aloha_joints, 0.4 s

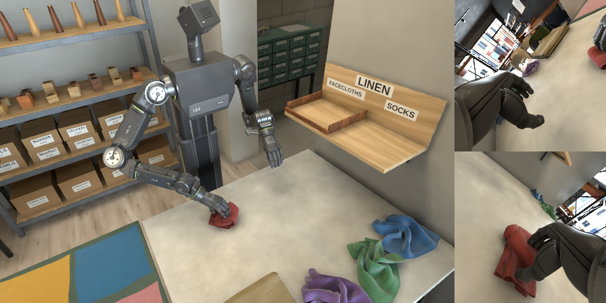R joints 9 50 -49 110 35 -27 5, 410 -133 35, 16 16 -98, 68 70 22, 52, tips 12 7 104, 18 72 105, 4 72 105, -11 72 102, -24 74 92. L joints -13 13 -14 140 5 -73 1, 402 134 171, 25 0 -97, -91 34 -24, 44, tips 12 -11 104, 18 -67 105, 4 -68 105, -11 -68 102, -23 -70 91. Torso joints 782. Base. Camera 1139 -428 907, -73 35 -58, 48 87 -8
[-0.218, 0.235, -0.242, 2.440, 0.087, -1.274, 0.012, 0.54, 0.012, -0.011, 0.104, 0.018, -0.067, 0.105, 0.004, -0.068, 0.105, -0.011, -0.068, 0.102, -0.023, -0.070, 0.091, 0.160, 0.871, -0.862, 1.922, 0.610, -0.479, 0.081, 0.64, 0.012, 0.007, 0.104, 0.018, 0.072, 0.105, 0.004, 0.072, 0.105, -0.011, 0.072, 0.102, -0.024, 0.074, 0.092, 0.782, 0.000, 0.000, 0.000]

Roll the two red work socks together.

[-0.218, 0.235, -0.242, 2.440, 0.087, -1.274, 0.012, 0.55, 0.012, -0.011, 0.104, 0.018, -0.068, 0.105, 0.004, -0.068, 0.105, -0.011, -0.068, 0.102, -0.023, -0.070, 0.091, 0.193, 0.889, -0.876, 1.961, 0.630, -0.633, 0.103, 0.72, 0.012, 0.003, 0.104, 0.018, 0.075, 0.105, 0.004, 0.075, 0.105, -0.011, 0.075, 0.102, -0.023, 0.076, 0.091, 0.782, 0.000, 0.000, 0.000]
